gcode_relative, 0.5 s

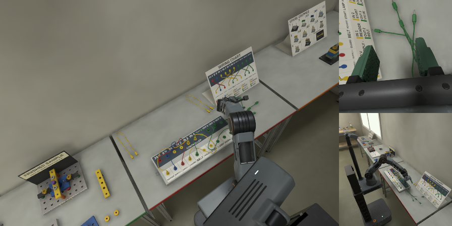R 487 -375 190, 4 -79 -61, -95 16 -26, 60. Base. Camera -36 318 1287, 55 -22 -81, -54 -83 -13

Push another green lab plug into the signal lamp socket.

G91 G1 X9.6 Y-14.1 Z4.1 A16.6 B-21.0 C-26.9 S59.7
